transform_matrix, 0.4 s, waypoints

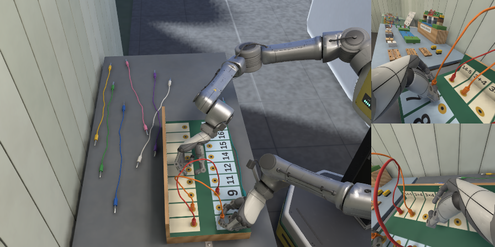R 809 -87 110, 25 66 -71, 94 -35 0, 10, tips 17 32 122, 18 70 124, 7 47 80, -11 44 72. L 773 83 73, 60 -38 -70, -54 -84 0, 3, tips 17 -36 122, 19 -64 124, 7 -47 80, -11 -43 71. Base. Camera 1092 556 1056, -27 -65 -71, -93 38 0
right matrix: 0.251 0.936 0.249 0.809 0.661 -0.353 0.662 -0.087 0.708 -0.002 -0.707 0.110; gripper: 0.010; thumb: 0.017 0.032 0.122; index: 0.018 0.070 0.124; middle: 0.007 0.047 0.080; ring: -0.011 0.044 0.072
left matrix: 0.591 -0.540 0.599 0.773 -0.382 -0.841 -0.383 0.083 0.710 -0.002 -0.704 0.073; gripper: 0.003; thumb: 0.017 -0.036 0.122; index: 0.019 -0.064 0.124; middle: 0.007 -0.047 0.080; ring: -0.011 -0.043 0.071
base: 0.000 0.000 0.000

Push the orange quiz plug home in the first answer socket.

right gripper: 0.009; thumb: 0.016 0.032 0.121; ring: -0.011 0.043 0.071
left matrix: 0.590 -0.540 0.600 0.773 -0.378 -0.841 -0.386 0.083 0.714 0.001 -0.700 0.072; gripper: 0.000; thumb: 0.022 -0.071 0.103; index: 0.027 -0.031 0.099; middle: 0.007 -0.047 0.077; ring: -0.010 -0.043 0.068
